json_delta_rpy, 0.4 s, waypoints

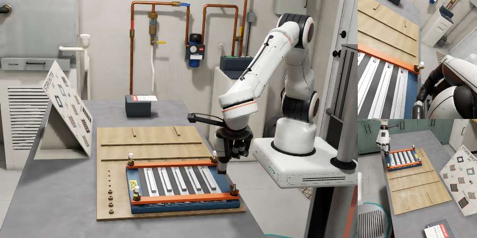R 443 302 89, 1 -1 -100, -31 -95 1, 0, tips 25 59 153, 25 88 155, 9 64 89, -15 61 80, -31 59 72. Base. Camera 796 1361 645, -19 -92 -34, -98 18 5

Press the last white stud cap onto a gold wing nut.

{"arm": {"position": {"x": -34.6, "y": 62.9, "z": 1.0}, "rotation": {"roll": 0.9, "pitch": 0.5, "yaw": -1.7}, "thumb": {"thumb_x": 1.1, "thumb_y": 7.8, "thumb_z": -3.9}, "index": {"index_x": 1.4, "index_y": -7.8, "index_z": -3.6}, "middle": {"middle_x": 0.0, "middle_y": 0.0, "middle_z": -0.1}, "ring": {"ring_x": -0.3, "ring_y": 0.2, "ring_z": -0.7}, "little": {"little_x": 0.7, "little_y": 0.0, "little_z": 0.2}}}
